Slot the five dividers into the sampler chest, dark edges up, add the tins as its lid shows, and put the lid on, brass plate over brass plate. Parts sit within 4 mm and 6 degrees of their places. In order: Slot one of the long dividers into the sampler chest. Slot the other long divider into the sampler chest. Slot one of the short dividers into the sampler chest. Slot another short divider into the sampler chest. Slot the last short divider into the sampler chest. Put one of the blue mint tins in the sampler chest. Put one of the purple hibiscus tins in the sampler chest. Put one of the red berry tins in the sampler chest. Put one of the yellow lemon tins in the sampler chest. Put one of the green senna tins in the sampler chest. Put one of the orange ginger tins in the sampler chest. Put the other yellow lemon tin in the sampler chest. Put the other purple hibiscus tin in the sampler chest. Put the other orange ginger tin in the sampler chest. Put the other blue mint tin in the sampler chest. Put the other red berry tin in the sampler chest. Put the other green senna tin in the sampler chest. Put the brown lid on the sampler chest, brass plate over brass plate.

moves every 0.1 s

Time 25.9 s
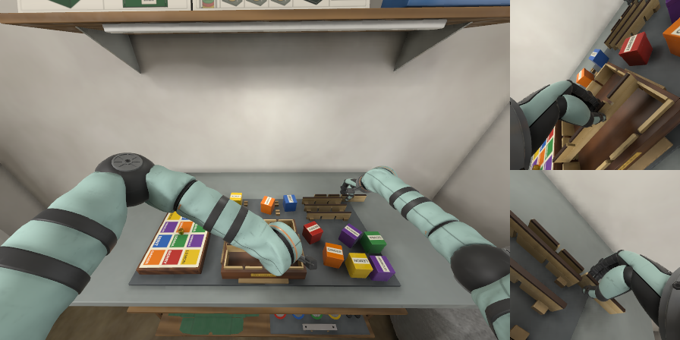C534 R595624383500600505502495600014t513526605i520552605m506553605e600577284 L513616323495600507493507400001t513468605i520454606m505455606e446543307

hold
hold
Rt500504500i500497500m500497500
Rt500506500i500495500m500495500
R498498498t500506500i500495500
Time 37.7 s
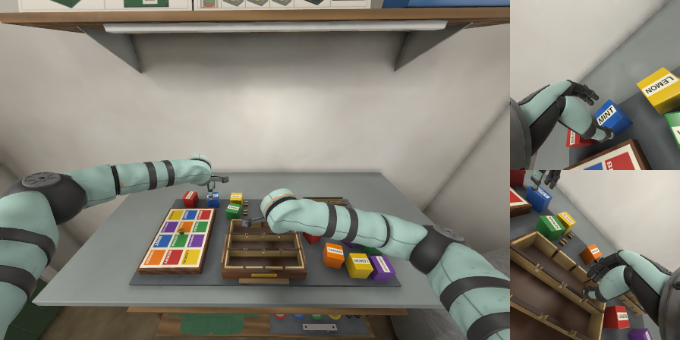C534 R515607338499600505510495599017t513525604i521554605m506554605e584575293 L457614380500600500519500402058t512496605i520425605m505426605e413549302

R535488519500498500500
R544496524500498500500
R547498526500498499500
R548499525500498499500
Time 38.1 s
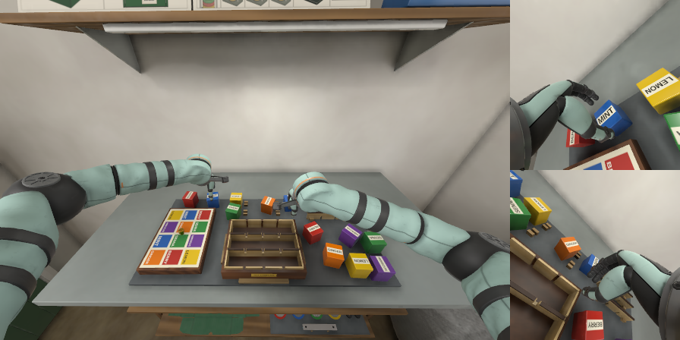C534 R533606349500600504507496600017t513524604i520554605m506554605e596573288 L456613380500600500519500402058t512496605i520425605m505426605e413549302

R547499525501498500500
R547499526501498500500
R547502526501498499500
R546507525500498499500
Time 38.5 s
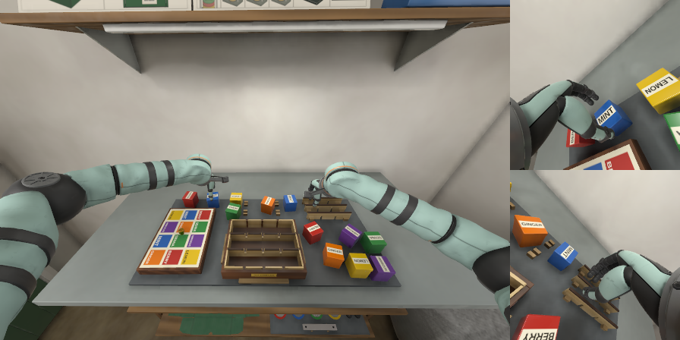C534 R555607361500600505504495600017t513524604i520554605m506554605e605572282 L457613380500600500519500402058t512496605i520425605m505426605e413549302

R543515523500498499500
R539522521501498500500
R527520514
R516514508
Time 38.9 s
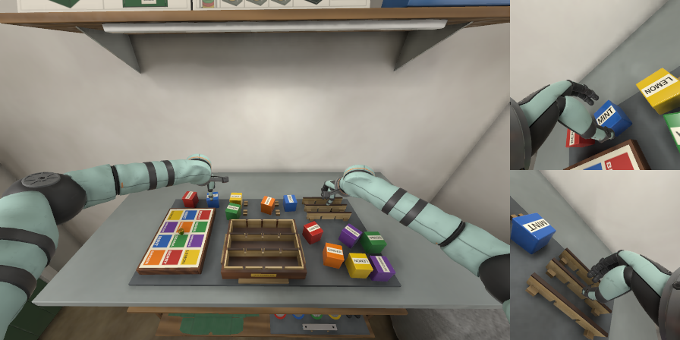C534 R569616369499600505502495600017t513524604i520554605m506554605e607575279 L456613380500600500519500402058t512496605i520425605m505426605e413549302

R507507503
hold
hold
hold
hold
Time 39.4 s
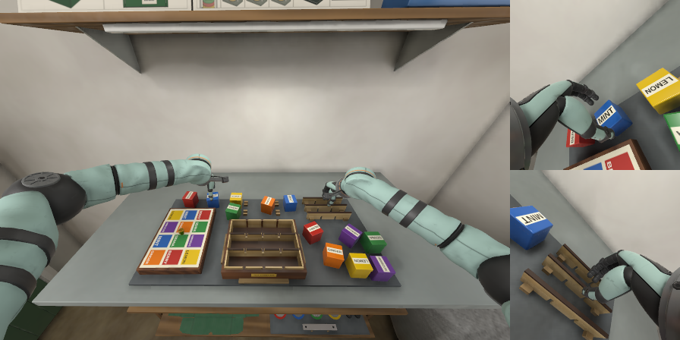C534 R571617370500600505502495600017t513524604i520554605m506554605e607576279 L456613380500600500519500402058t512496605i520425605m505426605e413549302

hold
hold
R498498499
hold
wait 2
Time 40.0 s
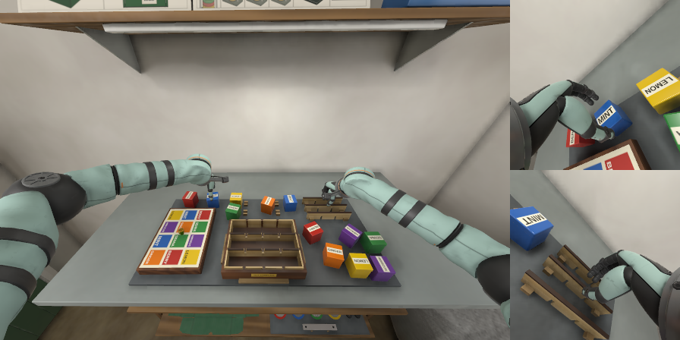C534 R570617370500600505502495600017t513524604i520554605m506554605e607576279 L456613380500600500519500402058t512496605i520425605m505426605e413549302

R500501498500500499500
R500505498t500503500i500498500m500498500
R499510499t500505500i500496500m500495500
R499514499t500505500i500496500
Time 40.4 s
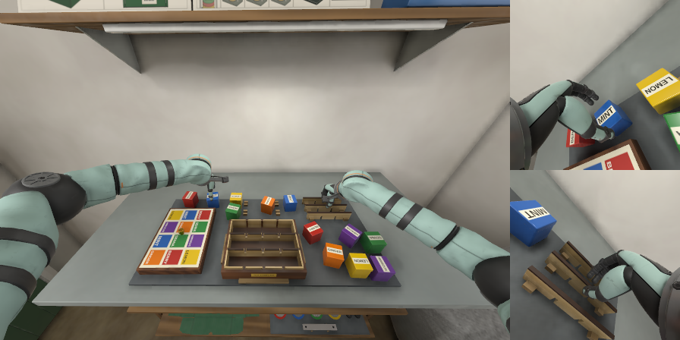C534 R570621370501600505502495600012t513527604i520552605m506551605e606577279 L456613380500600500519500402058t512496605i520425605m505426605e413549302

R500512499t500505500i500495500m500495500
R500508499t500504500i500495500m500495500
Rt500504500i500495500m500495500
Rt500504500i500495500m500495500
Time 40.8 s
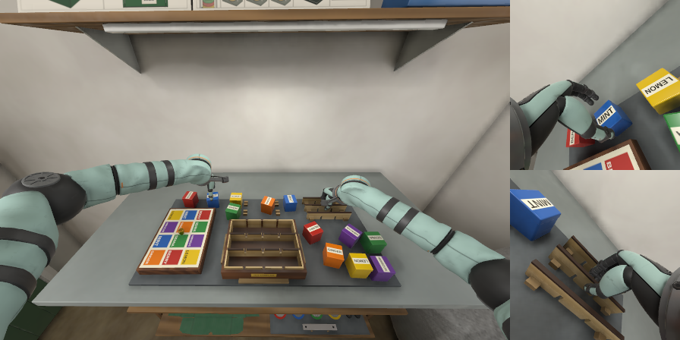C534 R570625370501600505502495600003t513531605i520547606m506546606e606579279 L456613380500600500519500402058t512496605i520425605m505426605e413549302

Rt500499500i500495500m499500500
R500499499t500503499i500499499m499498499
Rt501507497i499498498m499497498
Ri499499499
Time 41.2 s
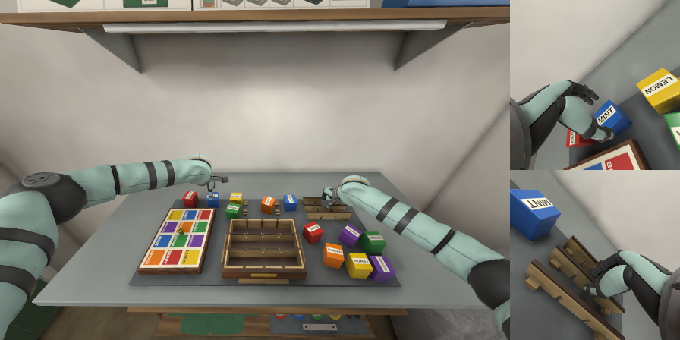C534 R570625370501600505502495600002t513532604i520546605m505546605e606579279 L456613380500600500519500402058t512496605i520425605m505426605e413549302

Ri499498499
Rt500506499m500496499
Ri499496499
R499497498i500497499
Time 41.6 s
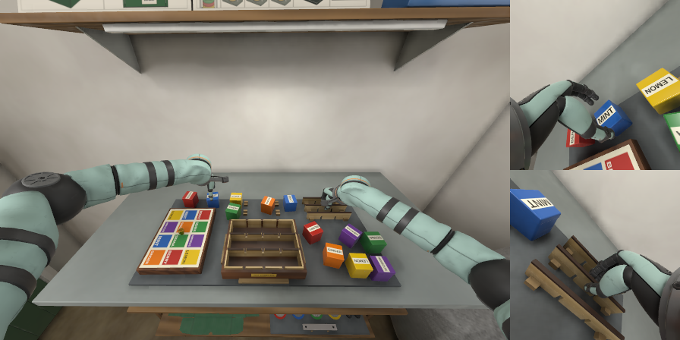C534 R570625370501600505502495600001t513532605i520546605m505546606e606579279 L456613380500600500519500402058t512496605i520425605m505426605e413549302

R499492498
R499484499500499500500
R497473497500497500500e503485503
R492466493500494500500
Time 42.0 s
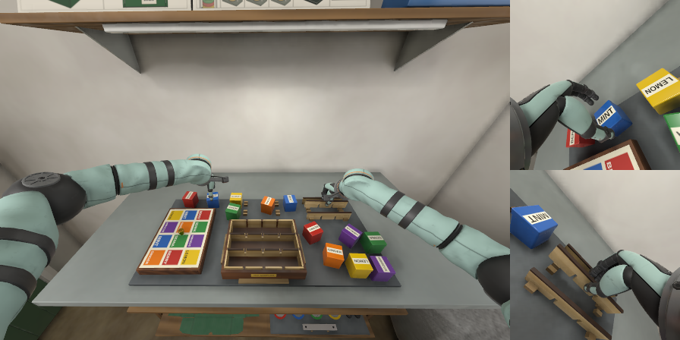C534 R569616369501600505498495600001t513532605i520546605m505545606e607576279 L456614380500600500519500402058t512496605i520425605m505426605e413549302

R479470486500486500500
R467480478499477500500
R459489473499471500500
R455495471499469500500
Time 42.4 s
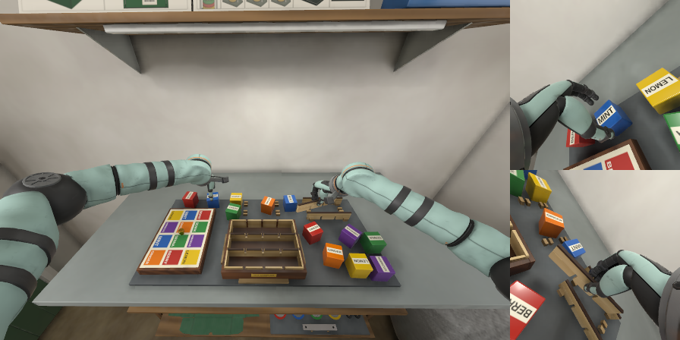C534 R554609360500600504463496593001t513532605i520546605m505545606e609572278 L456614380500600500519500402058t512496605i520425605m505426605e413549302

R454498470499468500500
R454499470499467500500
R453499469499467501500
R453499469500467501500
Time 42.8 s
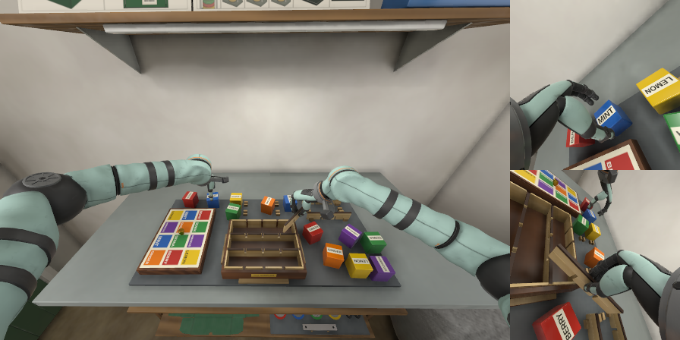C534 R534609347498600503423497564001t513532605i520546605m505545606e606574280 L456614380500600500519500402058t512496605i520425605m505426605e413549302

R453499470500467501500
R453499470499467501500
R455499470499468501500
R458498473500471501500
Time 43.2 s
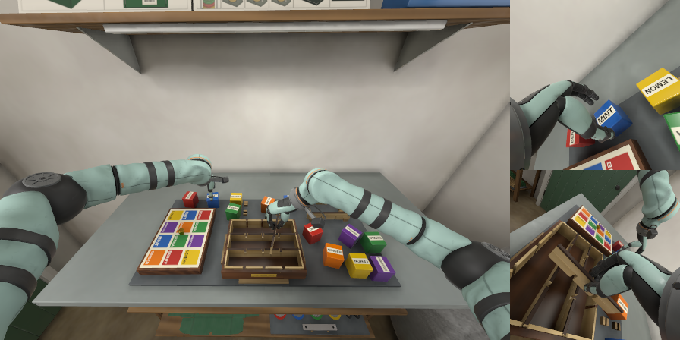C534 R514609334496600501402496521001t513532605i520546605m505545606e597577286 L457614380500600500519500402058t512496605i520425605m505426605e413549302

R468499479500478501500
R479499485500485501500
R490498492500492501500
R497498497
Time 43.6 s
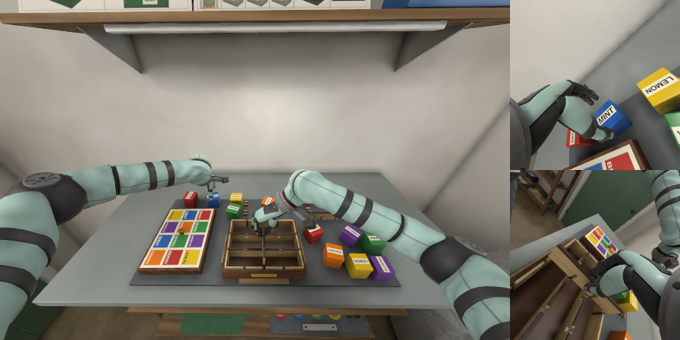C534 R506609329495600501400495501001t513532605i520546605m505545606e590578289 L457614380500600500519500402058t512496605i520425605m505426605e413549302

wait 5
R501499499
hold
hold
hold
R501499498501499499500
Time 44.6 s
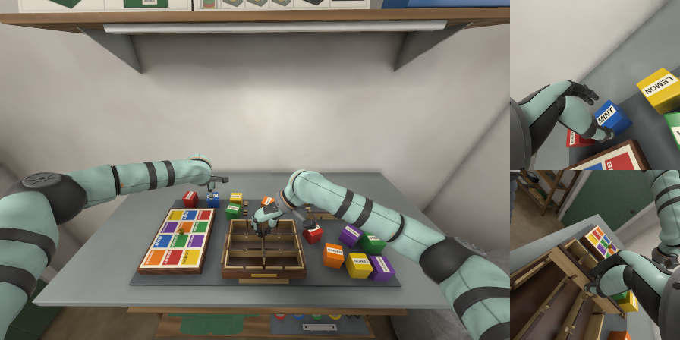C534 R506610329495600501400495502001t513532605i520546605m505545606e590578289 L457614380500600500519500402058t512496605i520425605m505426605e413549302

R501501498502499498500
R500504499502500498500
R500507499502500498500
R500506498
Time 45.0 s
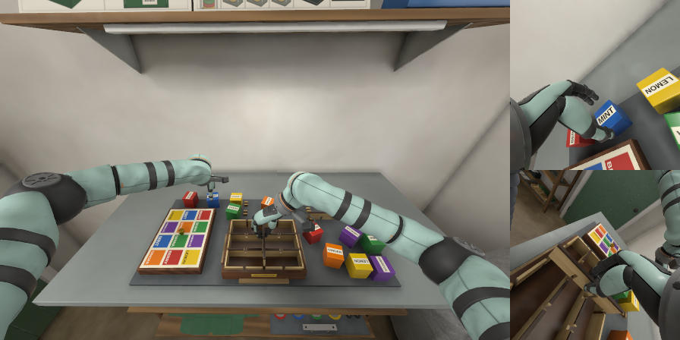C534 R506612329498600503400498501001t513532605i520546605m505545606e590579289 L457614380500600500519500402058t512496605i520425605m505426605e413549302

R501504498501500499500
R502502499
R502500499
R499500499
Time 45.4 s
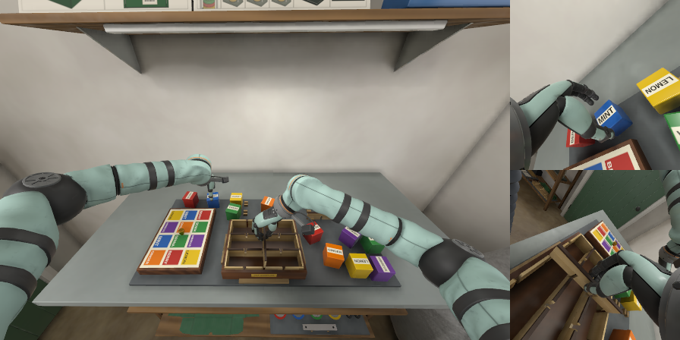C534 R507614329499600504400499501002t513531605i520546605m505545606e590579289 L457614380500600500519500402058t512496605i520425605m505426605e413549302

R497500499
R499500499
hold
R501499499
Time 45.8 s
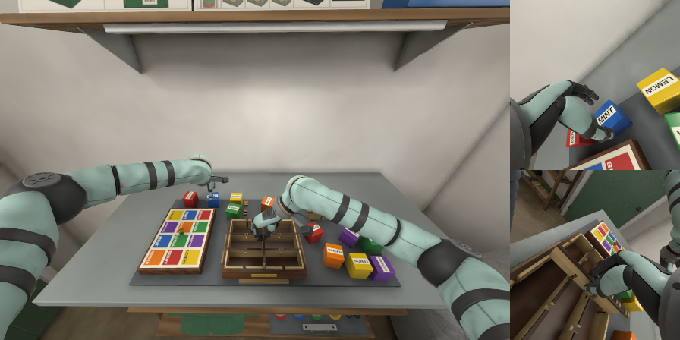C534 R506614329499600504400499501001t513531605i520546605m505545606e589580289 L457614380500600500519500402058t512496605i520425605m505426605e413549302

R501499499
R501499499
hold
hold
R500501499t501507498
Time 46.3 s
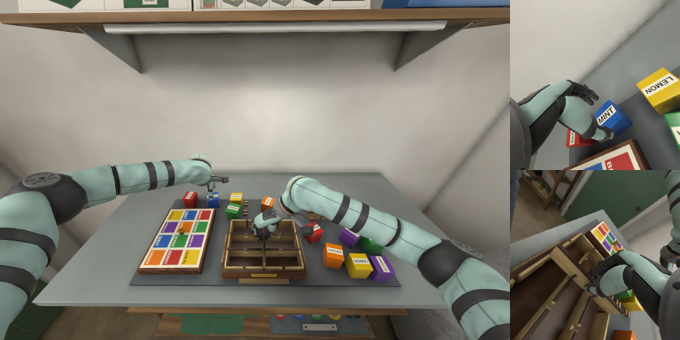C534 R506615329499600504400499501001t513531605i520546605m505545606e589580289 L457614380500600500519500402058t512496605i520425605m505426605e413549302

R500504499501500499500
R500510498501500498500
R499515498t501505498i499498499m500497498
R500515499t500502500i500499500m500499500
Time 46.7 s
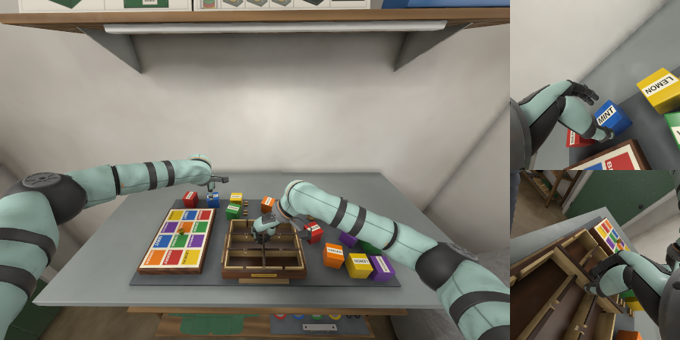C534 R506619329501600505400501501001t513532605i520546605m505545606e589582288 L457614380500600500519500402058t512496605i520425605m505426605e413549302

R500512498t500499500i500501500m500501500
R500506498t500499500m500502500
R500500499t500498500i500502500m500502500
R501491499t500497500i500503500m500503500
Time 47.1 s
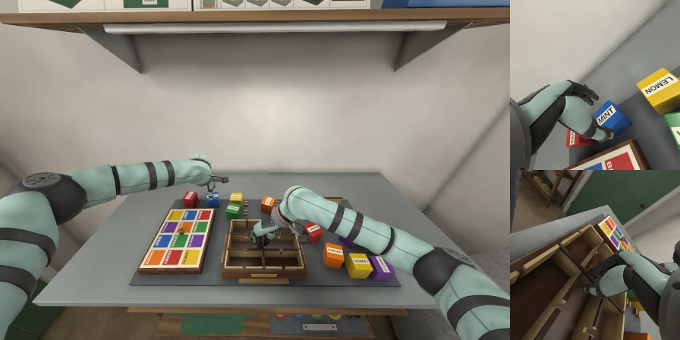C534 R506623329501600505400501501005t513530605i520547605m506547606e588584288 L457614380500600500519500402058t512496605i520425605m505426605e413549302

R501482499t500498500
R501472499t500494500i500507500m500507500
R502464501500501500500t500496499i500505500
R510469508500507500500m500504499
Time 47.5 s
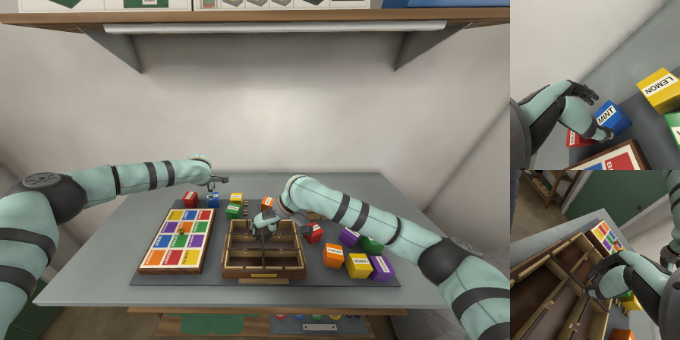C534 R506612330501600505400501501015t513525605i520552605m506553606e590578290 L457614380500600500519500402058t512496605i520425605m505426605e413549302

R520478515500514501500
R532488523500522501500
R540495529500527501500
R543498532501529502500
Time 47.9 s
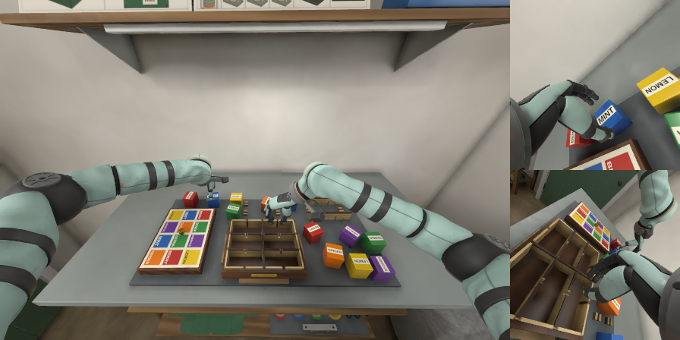C534 R519606340501600504405499532017t513524604i520554605m506554605e598573287 L457614380500600500519500402058t512496605i520425605m505426605e413549302

R543498533501530501500
R542499533500530501500
R542499532501530501500
R542499532501530501500
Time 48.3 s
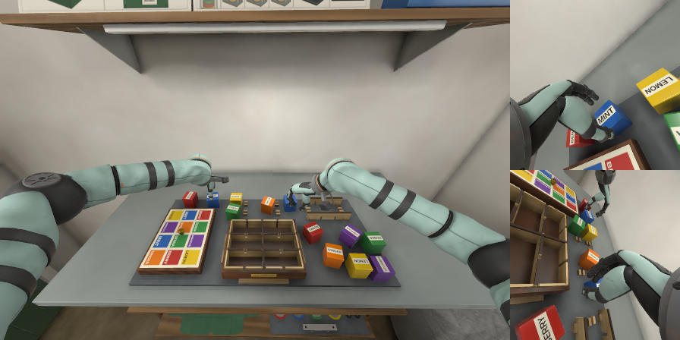C534 R538606355501600505429497571017t513524604i520554605m506554605e604571283 L457614380500600500519500402058t512496605i520425605m505426605e413549302

R542499533501530501500
R543501533501530501500
R542505532500530501500
R539514531500529501500
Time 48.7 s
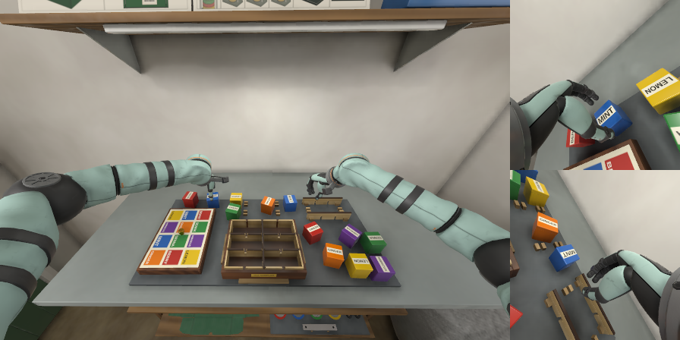C534 R557607369500600504468496595017t513524604i520554605m506554605e604569283 L456614380500600500519500402058t512496605i520425605m505426605e413549302

R536522528501527500500
R527522521501520500500
R517517513501513500500
R508509506
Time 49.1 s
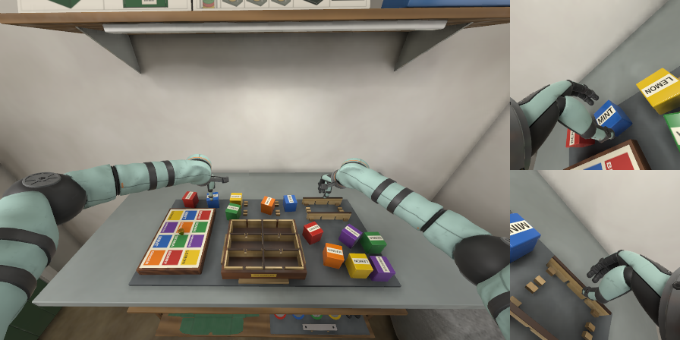C534 R570617379500600504499496600017t513524604i520554605m506554605e600572285 L456614380500600500519500402058t512496605i520425605m505426605e413549302

R502502500501502499500
hold
hold
R499499499
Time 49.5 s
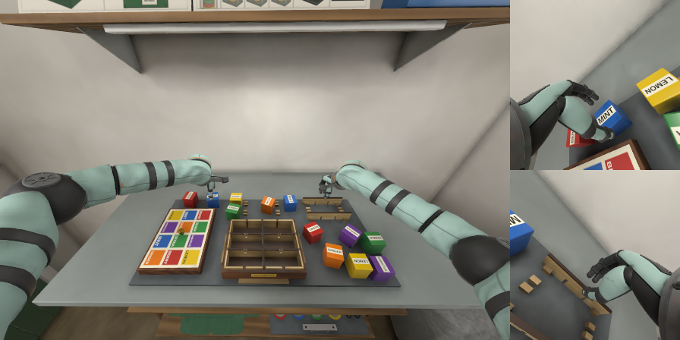C534 R571617380500600505501495600017t513524604i520554605m506554605e600573286 L456614380500600500519500402058t512496605i520425605m505426605e413549302

hold
hold
R498501498
R498504498t500502500i500497500m500498500
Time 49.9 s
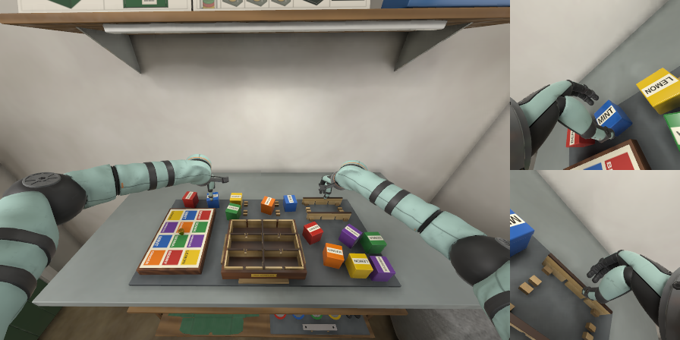C534 R570618380501600505501495600017t513524604i520554605m506554605e599573286 L457614380500600500519500402058t512496605i520425605m505426605e413549302

R499510498t500504500i500495500m500496500
R499514498m500496500
R500512498499501500500t500504500i500495500m500495500
R500507499t500504500i500495500m500495500
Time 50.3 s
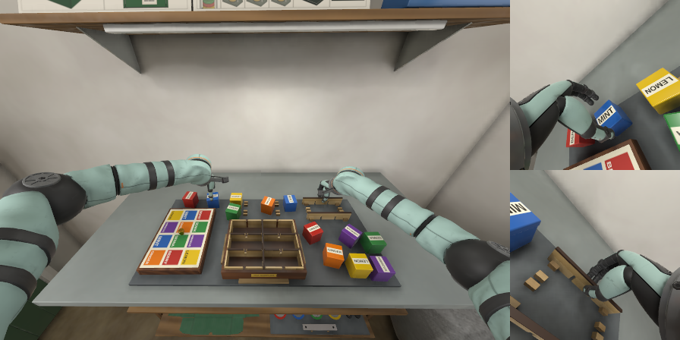C534 R570624380500600504501496600009t513528604i520549605m506550605e598576285 L456614380500600500519500402058t512496605i520425605m505426605e413549302

R499503499i500495500m500495500
Rt500504500i499494500m500495500
Rt500501500i499497500m500495500
Rt500503499i499498499m500499499
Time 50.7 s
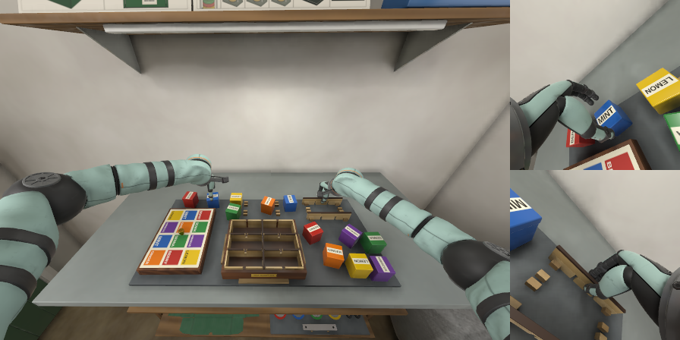C534 R570625380500600504502496600003t513530605i521545606m506545606e598576286 L457614380500600500519500402058t512496605i520425605m505426605e413549302

Rt500505498i499497498m499499498
Ri499499499
Rt501506498i500499499
Ri500499499
Ri500499499
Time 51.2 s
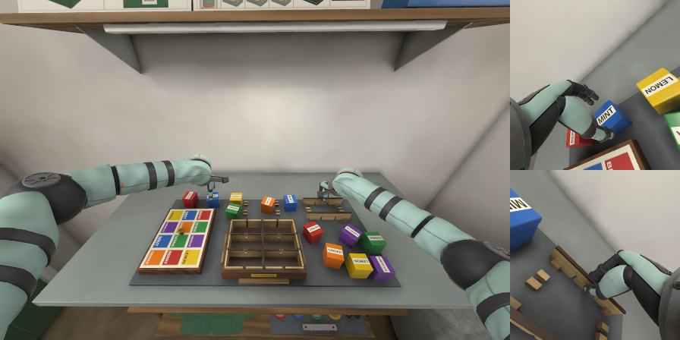C534 R570625380500600504502496600002t513530604i520544606m505545604e598576286 L457614380500600500519500402058t512496605i520425605m505426605e413549302

R500497498
R500492498
R500484498501499500500
R497472496501497500500
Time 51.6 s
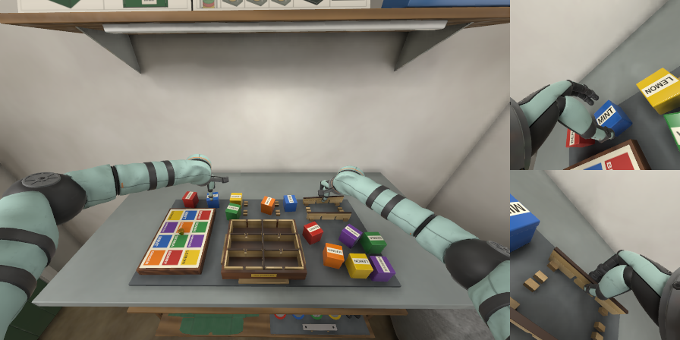C534 R570622380501600505501495600002t513530604i520544606m505545604e599575285 L456614380500600500519500402058t512496605i520425605m505426605e413549302

R492464491500494500500
R482468481499485500500
R473477472499476500500
R466487465499469500500
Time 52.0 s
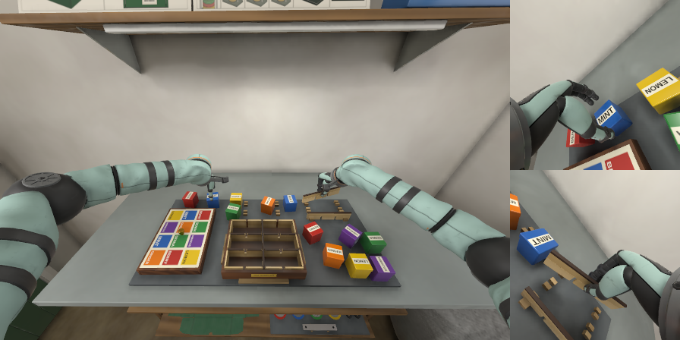C534 R563609373500600504479496598002t512530604i520543606m505546604e604571283 L456614380500600500519500402058t512496605i520425605m505426605e413549302

R462495461499466500500
R461498460499466501500
R461499460499465501500t500505499i500500499m500499500
R461499460499465501500
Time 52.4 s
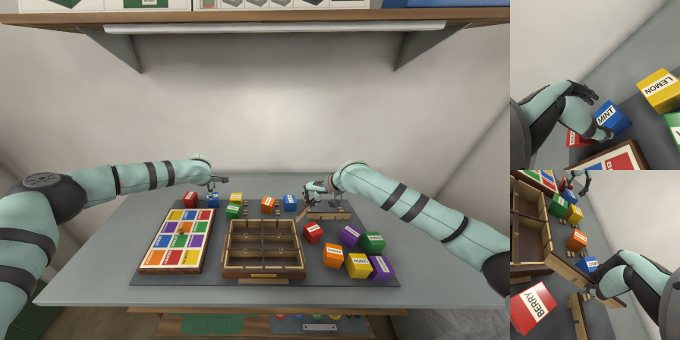C534 R546608356499600503434496575002t512530604i520543606m505546605e607572280 L456614380500600500519500402058t512496605i520425605m505426605e413549302

R461499460499465501500
R461499460499465501500
R461499461499465501500
R465499464500468501500
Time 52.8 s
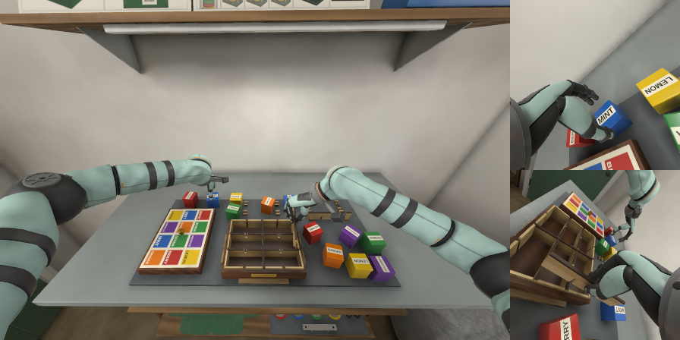C534 R529609339497600502405496531002t511530604i520542606m505546605e604575282 L456614380500600500519500402058t512496605i520425605m505426605e413549302

R470499469500473501500
R479499479499482501500
R488500487499490501500
R495501494500495500500t502506498i500501499
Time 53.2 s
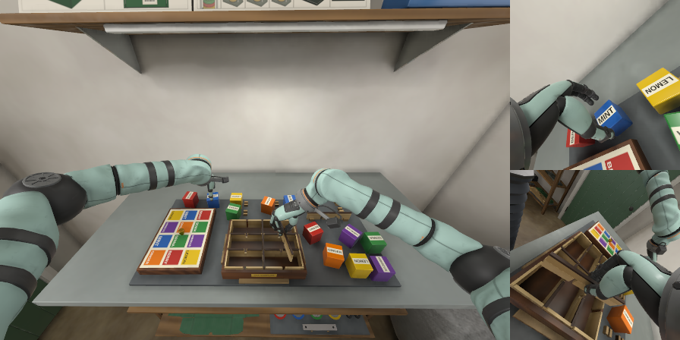C534 R520609329495600500400495503002t511530604i520542606m505546605e600577284 L457614380500600500519500402058t512496605i520425605m505426605e413549302

R499501498
R500500499
hold
hold
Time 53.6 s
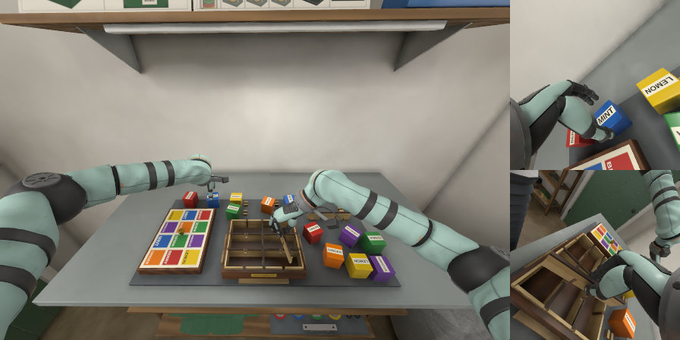C534 R519609329496600501400496501002t512530604i519543606m505546605e599577284 L457614380500600500519500402058t512496605i520425605m505426605e413549302

R500499498500501500500
R500499498500502500500
R500499499500505500500
R499498499500508500500
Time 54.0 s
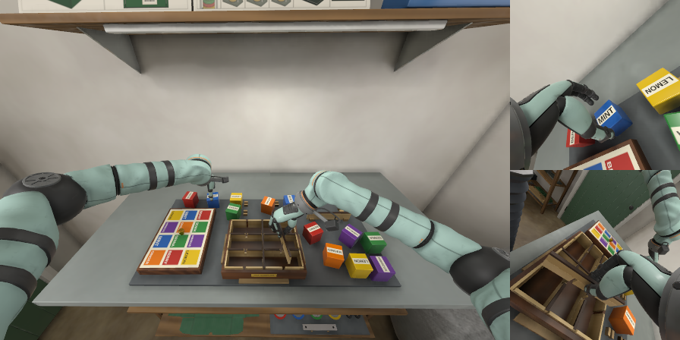C534 R519610329496600501400496507002t512530604i520543606m505546605e600578284 L457614380500600500519500402058t512496605i520425605m505426605e413549302

R499499499500509499500
R500501499500510499500
R500505499500508499500
R500508499500505499500
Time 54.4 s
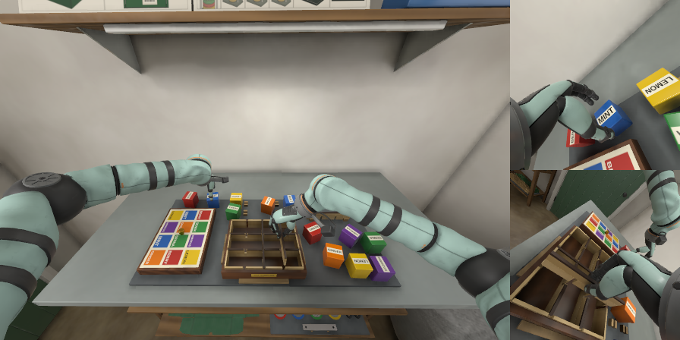C534 R519612329498600501402497519002t512530604i520543606m505546605e601578283 L457614380500600500519500402058t512496605i520425605m505426605e413549302

R499507499
R500504499500501500500
R501501499
R502500499
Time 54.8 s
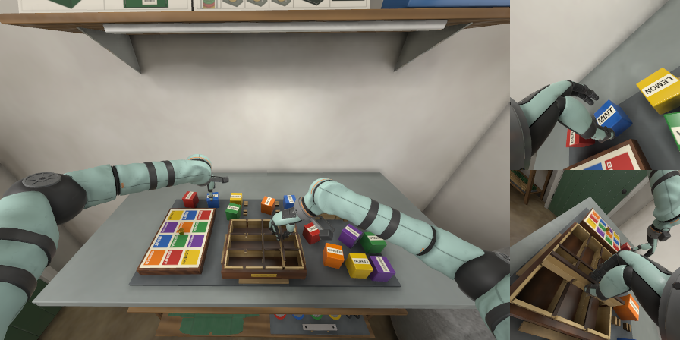C534 R519614329498600501402498521002t512530604i520543606m505546605e601579282 L457614380500600500519500402058t512496605i520425605m505426605e413549302

R499500499
R497500499
R498500499
R500500499
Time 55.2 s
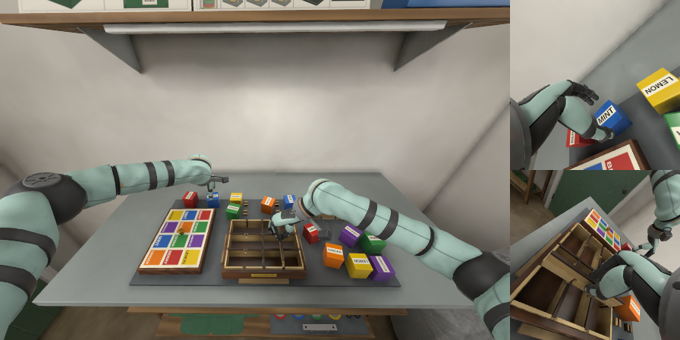C534 R519615329498600501402498521002t512530604i520543606m505546605e601579283 L457614380500600500519500402058t512496605i520425605m505426605e413549302

R501500499
hold
hold
R501499498502500502500
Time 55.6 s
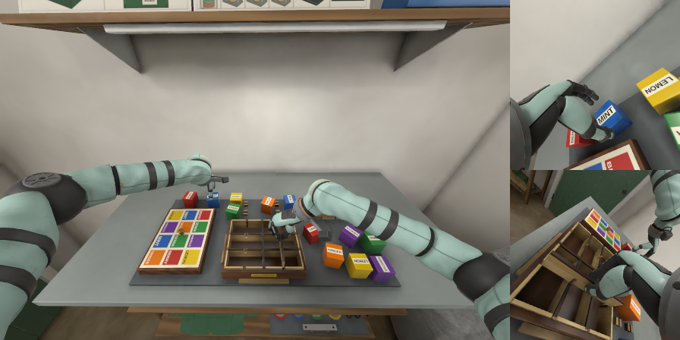C534 R519615329497600501402497521002t512530604i520543606m505546605e601580282 L457614380500600500519500402058t512496605i520425605m505426605e413549302

R501499497503500504500
R501502497503501504500
R501507498
R500513499501500501500
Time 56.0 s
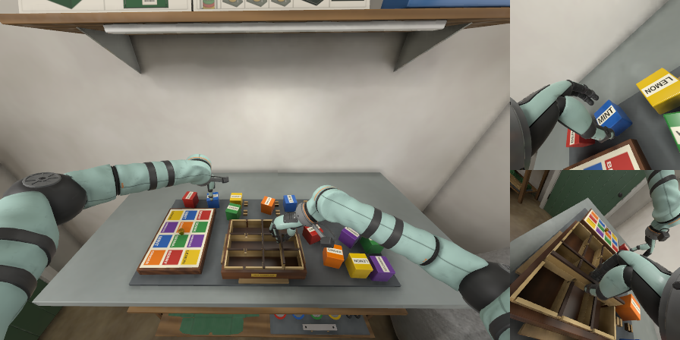C534 R519618329493600505403492522002t512530604i520543606m505546605e602583280 L456614380500600500519500402058t512496605i520425605m505426605e413549302

R499517499t502504499
R500514499t501501500m500499500
R500509499t500499500m500501500
R500503499t500499500i500502501m500502500
